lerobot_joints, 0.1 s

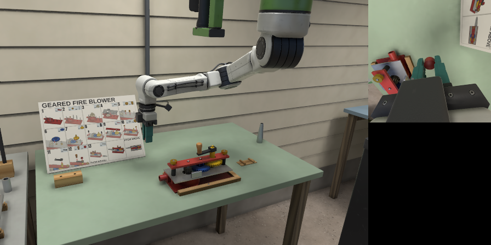R joints 18 68 -102 110 65 -87 6, 731 269 142, 0 0 -100, 100 0 0, 23. Torso joints 564. Base. Camera -321 639 609, 84 -43 -33, -44 -90 4
{"j1.pos": 17.5, "j2.pos": 67.8, "j3.pos": -101.8, "j4.pos": 110.5, "j5.pos": 65.2, "j6.pos": -87.4, "j7.pos": 6.0, "grip.pos": 24, "t1.pos": 563.6, "forward.pos": 0.0, "left.pos": 0.0, "turn_left.pos": 0.0}

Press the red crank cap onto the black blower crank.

{"j1.pos": 17.7, "j2.pos": 67.8, "j3.pos": -101.8, "j4.pos": 110.7, "j5.pos": 65.1, "j6.pos": -87.4, "j7.pos": 6.0, "grip.pos": 13, "t1.pos": 563.6, "forward.pos": -12.9, "left.pos": -29.1, "turn_left.pos": 0.1}
